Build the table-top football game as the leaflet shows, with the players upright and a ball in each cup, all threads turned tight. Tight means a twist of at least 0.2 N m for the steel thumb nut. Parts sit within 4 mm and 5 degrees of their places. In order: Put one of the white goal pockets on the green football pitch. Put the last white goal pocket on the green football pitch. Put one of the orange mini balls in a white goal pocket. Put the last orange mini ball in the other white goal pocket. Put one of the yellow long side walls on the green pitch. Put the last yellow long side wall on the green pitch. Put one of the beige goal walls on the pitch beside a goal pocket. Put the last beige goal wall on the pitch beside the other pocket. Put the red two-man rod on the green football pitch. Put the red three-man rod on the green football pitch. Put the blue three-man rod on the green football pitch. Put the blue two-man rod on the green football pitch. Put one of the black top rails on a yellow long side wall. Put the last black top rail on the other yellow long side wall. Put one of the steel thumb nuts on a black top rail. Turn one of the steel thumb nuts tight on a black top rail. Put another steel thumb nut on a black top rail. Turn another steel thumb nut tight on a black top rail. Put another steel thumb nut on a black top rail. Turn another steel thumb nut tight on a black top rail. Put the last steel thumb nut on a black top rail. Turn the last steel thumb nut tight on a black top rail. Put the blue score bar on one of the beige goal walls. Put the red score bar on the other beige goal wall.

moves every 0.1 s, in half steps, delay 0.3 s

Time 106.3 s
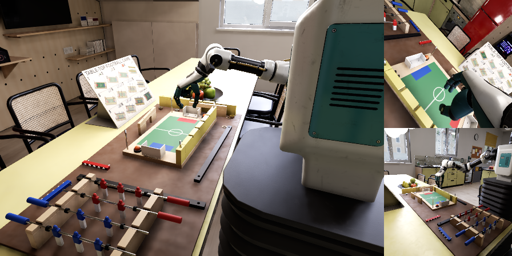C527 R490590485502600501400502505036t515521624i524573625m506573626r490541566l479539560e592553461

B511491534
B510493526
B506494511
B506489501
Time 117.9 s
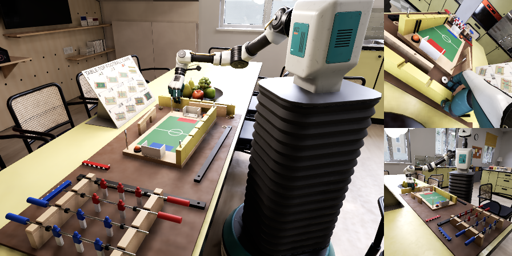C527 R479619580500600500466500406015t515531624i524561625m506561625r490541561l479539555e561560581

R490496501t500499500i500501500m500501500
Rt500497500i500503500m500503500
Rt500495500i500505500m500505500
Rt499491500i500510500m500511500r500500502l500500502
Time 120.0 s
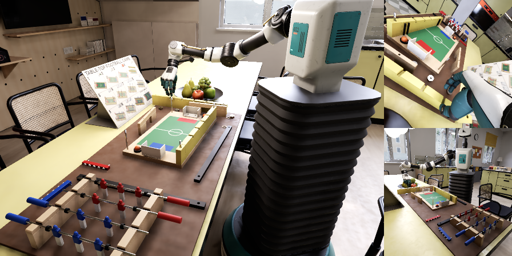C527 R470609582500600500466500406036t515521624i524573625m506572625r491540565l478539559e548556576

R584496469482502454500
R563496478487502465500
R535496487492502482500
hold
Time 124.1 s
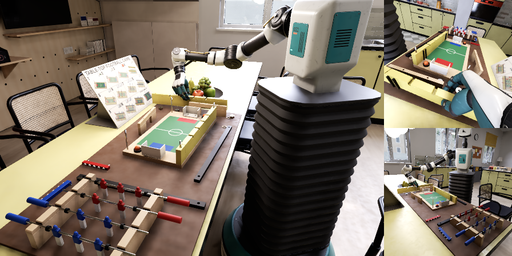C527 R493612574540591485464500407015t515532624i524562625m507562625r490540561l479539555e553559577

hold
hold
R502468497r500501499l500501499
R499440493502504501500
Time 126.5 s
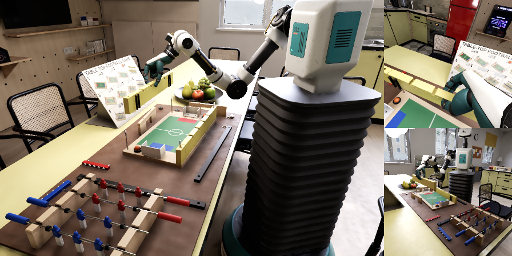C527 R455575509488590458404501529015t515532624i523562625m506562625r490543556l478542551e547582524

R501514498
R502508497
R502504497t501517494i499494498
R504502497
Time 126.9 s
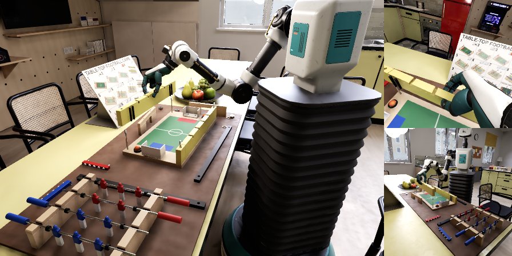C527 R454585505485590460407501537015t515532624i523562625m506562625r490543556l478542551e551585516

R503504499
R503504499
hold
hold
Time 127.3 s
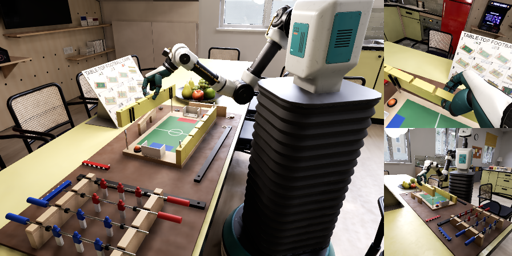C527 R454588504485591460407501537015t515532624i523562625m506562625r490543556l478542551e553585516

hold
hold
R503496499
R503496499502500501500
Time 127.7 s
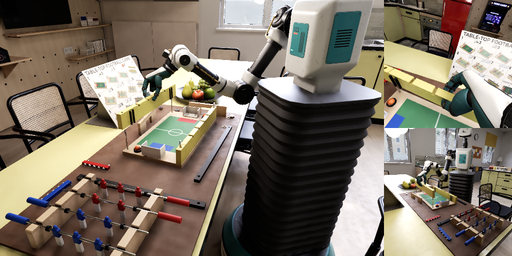C527 R453589505485591460407501537015t515532624i523562625m506562625r490543556l478542551e553586516

R503496499501498503500
R502496497501498503500t500517495i500494499
R503496499501498503500
R503496499503498502500
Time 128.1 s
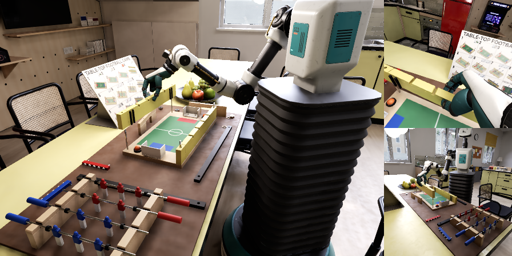C527 R453589505485591461407501537015t515532624i523563625m506562625r490543556l478542551e553586516

hold
R502494497502498501500
hold
R501494498499498502500
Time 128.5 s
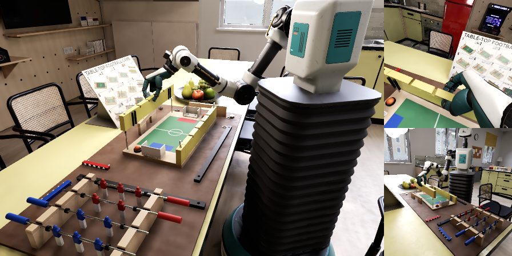C527 R454589505484591462406499535015t514532624i524562625m506562626r490543556l478542551e554586516

hold
hold
hold
hold
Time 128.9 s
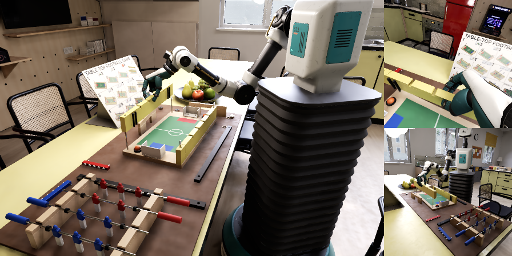C527 R453589504484591461406498534015t514532624i524562625m506562626r490543556l478542551e554586516

R503494499500502500500
hold
R504494497500504500500
hold
R504494497500504500500
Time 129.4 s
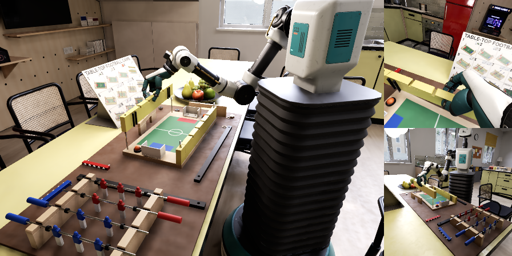C527 R453589505484591461406498535015t514532624i524562625m506562626r490543556l478542551e554586516

R503494499
R503494499498502499500
R503494499498502499500t502517494m500490495
R503494499500502500500
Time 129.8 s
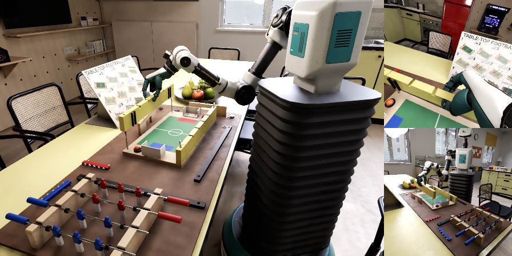C527 R453589504483591462407499537015t514532624i524562625m506562626r490543556l478542551e554586515

hold
hold
hold
R503498499
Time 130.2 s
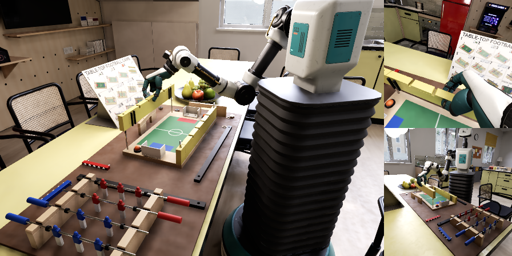C527 R453589505483591461408499538015t514532624i524562626m506562625r490543556l478542551e554586515

R503502499499500502500
R503504499
R503502499
R503502499
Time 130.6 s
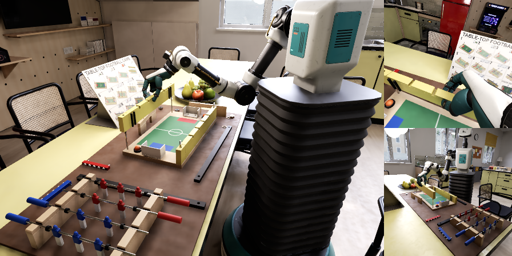C527 R453590505483591461408499538015t514532624i524562626m506562625r490543556l478542551e554586515

R504504497
hold
hold
hold
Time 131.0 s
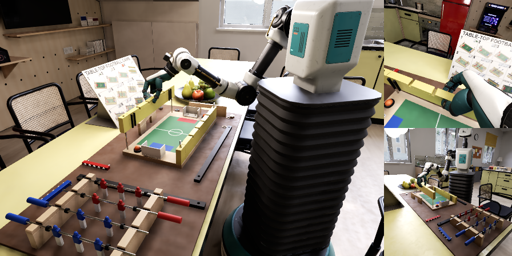C527 R453591505482590461408499538015t514532624i524562626m506562625r490543556l478542551e555587515

R503510499
R503526499
R503540499
R503538499
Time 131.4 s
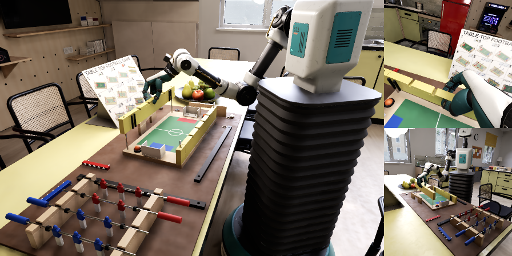C527 R454592504483590461408499538015t514532624i524562626m506562625r490543556l478542551e556587515

R503542499t503517494
R503540499
R503538499
R503536499
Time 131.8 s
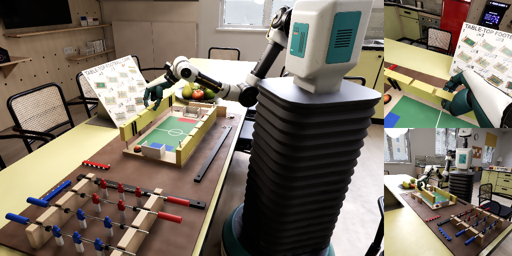C527 R454601505483590461408499538015t514532624i524562626m506562625r490543556l478542551e559589516

R501528498
R503518499
R503504499
R503498499
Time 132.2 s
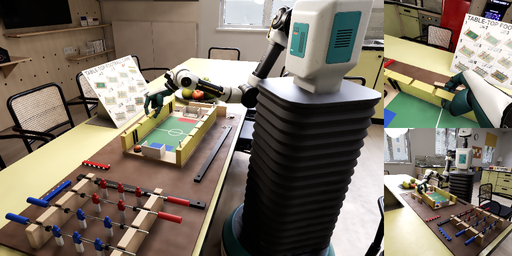C527 R454610505483590461408499538015t515532624i524562626m506562625r490543556l478542551e562590516

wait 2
Rt501509498i499497499m500495498
Rt499500500i500499500m500499500
Rt500498500i500502500m500502500
R503498499t500496500i500504500m500504500
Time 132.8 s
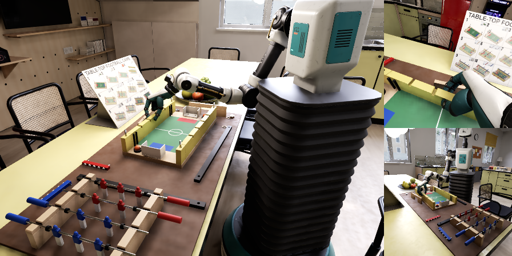C527 R454612505482590461408499538015t515532624i524562626m506562625r490543556l478542551e563590516

Rt500491500i500510500m500510500r500499502l500499501
Rt501491500r501497503l501497503
Rt500494500i500505500m500505500r500498506l500499504
Rt500498500r500499504l501499503
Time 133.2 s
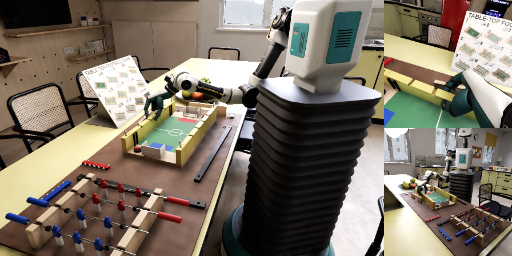C527 R454612505482590461408499538020t515529625i524564626m507564625r490543556l478542551e563590516

Rl501499505
Rr500500502
R501488498r500500502l500500504
R501474498r500500502l500500502
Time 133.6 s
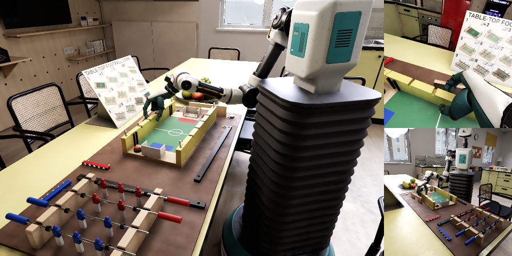C527 R454612505482590461408499538036t515521625i524572626m507572626r490540561l478540555e563590517

R501462498r500500502
R503458499r500500502
R501468498r500500502
R501482498
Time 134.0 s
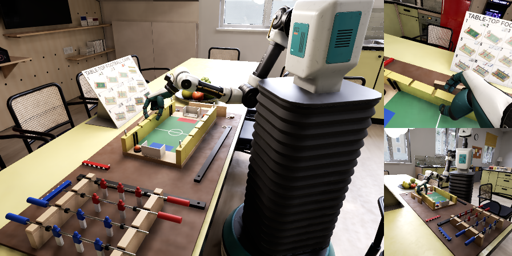C527 R454611505483590461408499538036t515521625i524572626m507572626r490540563l478539559e562590516

hold
hold
R495494509508496493500t500501500i500499500m500499500
R487490520517492486500t500502500i500498500
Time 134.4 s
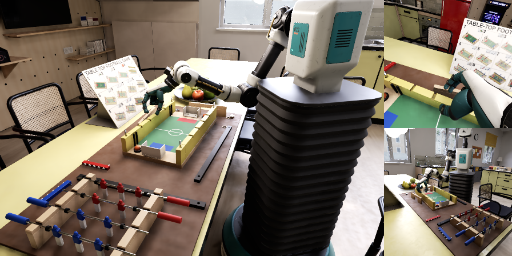C527 R453605505482590461408499538036t515521625i524572626m507572626r490540566l479539560e560589516

R473486536527486476500t500506499i499496499m500497499r500500499l500500499
R469488547535480469500t500501500i500499500m500499500r500501500l501500500
R464490553539478467500t500506499i500497499m500497499r500500499
R467498551536478468500t500499500i500501500m499500500r500500501l500500501
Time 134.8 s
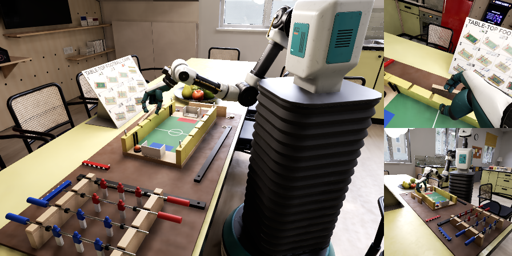C527 R452604507487593465407501536035t515522625i524571626m507572626r490540566l479539560e557588517

R479514534526486478500t500505499i500498499m500497499r500500499l500500499
R491524516516492488500t500499500i500501500m500501500r500500501l500501500
R500522504t501505499i500498500m500498500r500500499l500500499
Rt501510498i499496500m500496499r500500497l500500498
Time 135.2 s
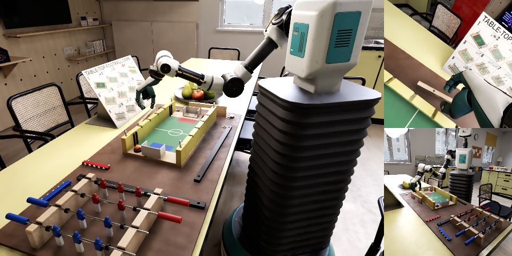C527 R446604518512599489404515524027t515526624i524569625m506569625r490540566l479539560e540576518

Rt501514497i499493499m500493498l501500497
Rt499495502i500501501m500501501r500500502l500500501
R504496497500500500500r500500502l500500502
Rt499489502r500500502
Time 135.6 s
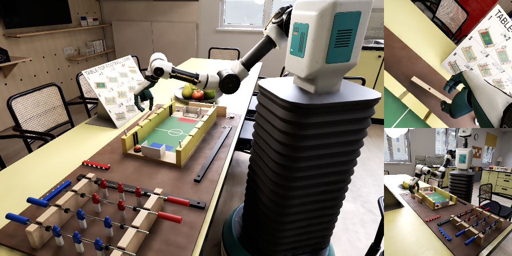C527 R445608521518598496404519522021t516531623i524567625m506567624r490540565l479539558e537574517

Rr500500501
R501506498
R501524498
R503536499
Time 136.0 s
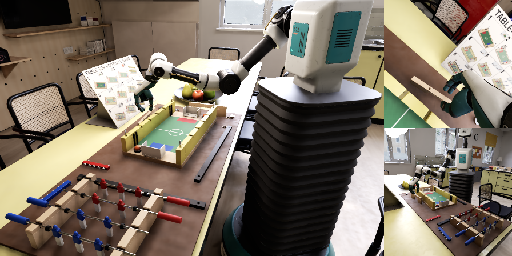C527 R445608520518598496404519522025t515527625i523568626m506568625r490540565l479539559e537574517

R503540499
R503530499
hold
hold
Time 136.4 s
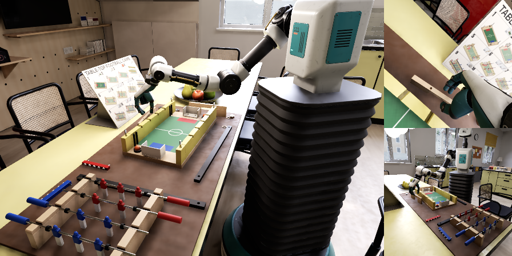C527 R445612520518598496404519522027t515525624i523568626m506568625r490540566l479539559e538575517

hold
Rt500505500i500494500m500495500
R501496498
Rt500505500i500493500m500495500
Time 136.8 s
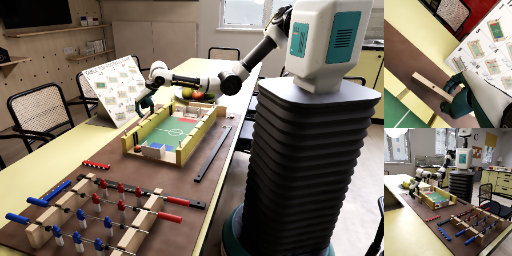C527 R445617521518598496404519522027t515525624i523568626m506568625r490540566l479539559e539575517

Rt500504500i500493500m500495500
Rt500504500i500493500m500495500
Rt500504500i500493499m500494500
Rt500499500i500498499m500494500
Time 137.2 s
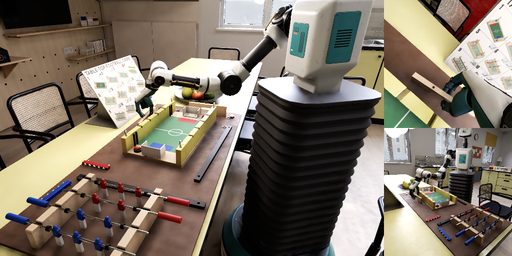C527 R445617520518598496404519522016t515530624i524561626m506563626r490540566l479539559e539575517

Rm500494500
Rt501505499i499497499m500499499
Rt501511497i499495499m500499498r500500499l500500499
Rt501515496i499494498m500497497r500500497l501500497
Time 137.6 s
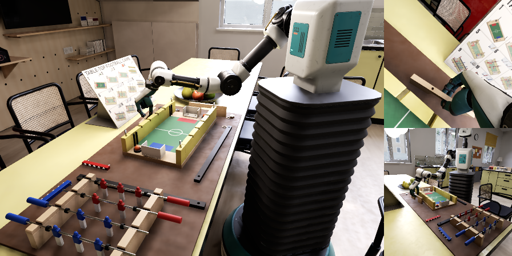C527 R445617520518598496404519522010t515531625i524556626m506556626r490540566l479539559e539575517

Rt501514496i499493497m499495497
R503488499r500500497l501501497
R503474499t501512497i498492498r500500497
R501462498m500495498r500500497l500500498
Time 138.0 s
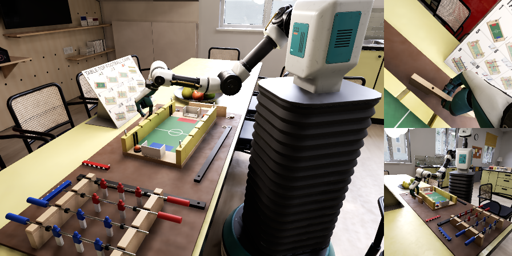C527 R445617520518598496404519522008t515533624i524556626m507556625r490540564l479539557e539575517

R501458498r500500497l500500498
R503466499
Rr500501497l500501498
hold
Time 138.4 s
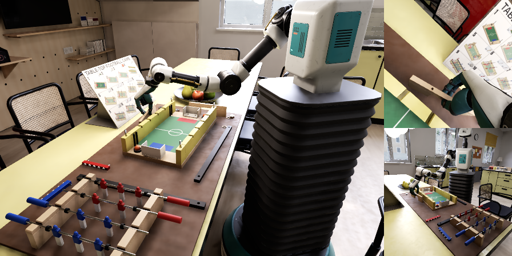C527 R445612520518598496404518522007t514533624i524555626m506556625r490540561l479540555e538575517

hold
Ri499492497r499501499l500501499
R501490498
R504472497
R504450497500498500500t502512496r500501499
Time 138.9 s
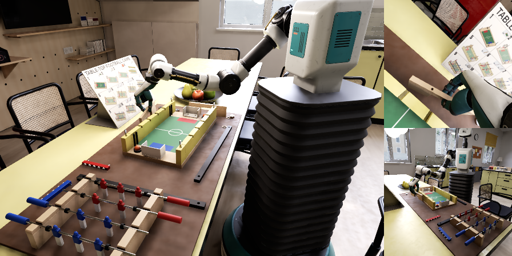C527 R445609521518598496404519522007t514533625i524555626m506557625r490541558l479541552e538574517

R512422500500492500500
R521406503499484502500
R542404507498470503500
R560420511496456503500
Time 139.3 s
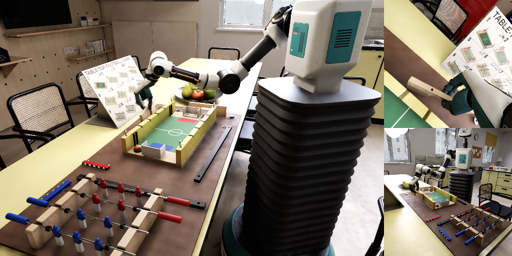C527 R445605520518598496404519521007t514533625i524555626m506557625r490542557l478542552e537574517

R576444512496444503500
R582468513496438503500
R584488514495436504500
R583498516495436504500
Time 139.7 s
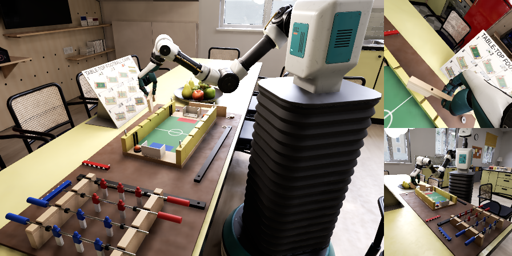C527 R452587522517599499401517502007t514533624i524555626m506556625r490542556l478542551e537574522

R584504514495438504500
R585508513495436504500
R585510513495436502500
R584512514495436502500t503512497i498492497r500501499l500500499
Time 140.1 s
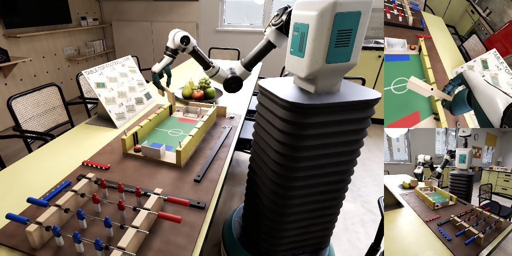C527 R466584525513599503407513465007t514533624i524555626m506557625r490542556l478542551e547579541

R582518513494440503500
R574526511494446503500
R547536506496466500500
R521540500498486499500
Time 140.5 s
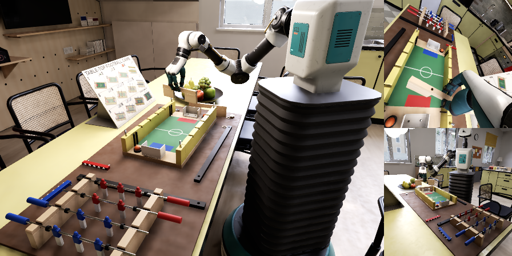C527 R484586529508600506435509424007t515533624i524555626m506556625r490542556l478542551e560574567

R502528497
R499510497
hold
hold
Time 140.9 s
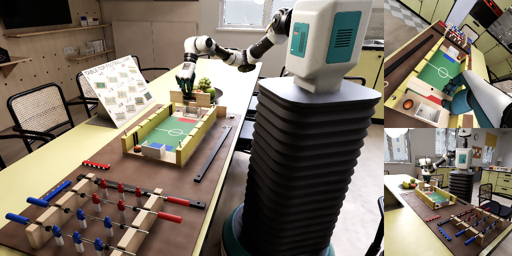C527 R495593530505600505457507410007t515533625i524555626m506556625r490543556l478542551e570566581

Ri497491496m500496498
hold
hold
R498498499
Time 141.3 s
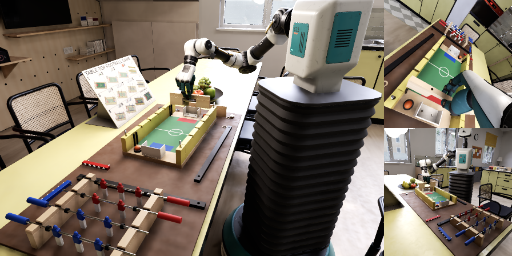C527 R494595530505600505457507410007t515533625i524555626m506556625r490543556l478542551e570567580

hold
R499496497
hold
hold
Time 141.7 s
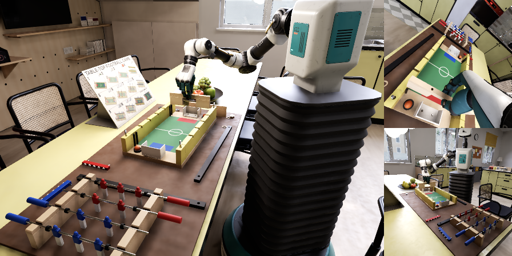C527 R494595530505600505457507410007t515533625i523554625m507556625r490543556l478542551e570567580

hold
R501500498501500503500
R502504497502500505500
hold
hold
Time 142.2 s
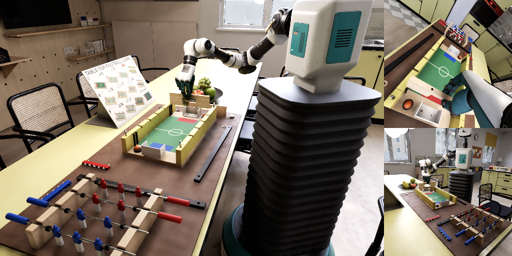C527 R494595530505600505457507410007t515533625i523554625m507556625r490543556l478542551e570567580

hold
hold
R499498497500502500500
hold
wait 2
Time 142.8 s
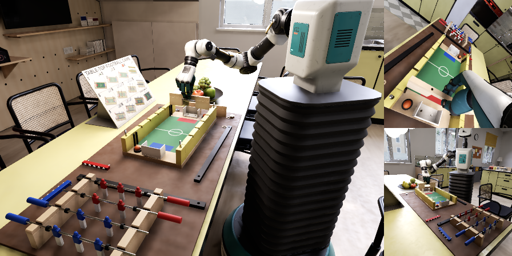C527 R494596530503600505456506410007t515533625i523554625m507556625r490543556l478542551e571567580

R501500498
R501504498
R503508499501500503500
R504508497
R502506497
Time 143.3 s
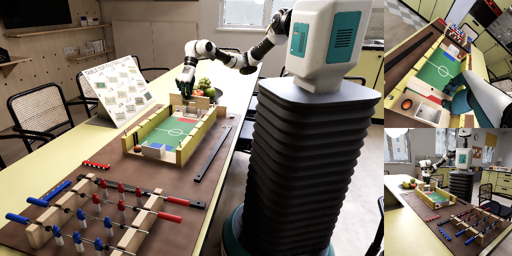C527 R494596530503600505456506411007t515533625i523554625m507556625r490543556l478542551e571568580

R499504497
R501502498
hold
R501498498
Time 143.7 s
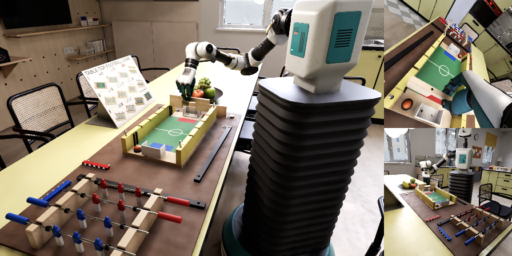C527 R494598530502600505456506411007t515533625i523554625m507556625r490543556l478542551e573569579

hold
hold
R501510498
R501524498
R501534498
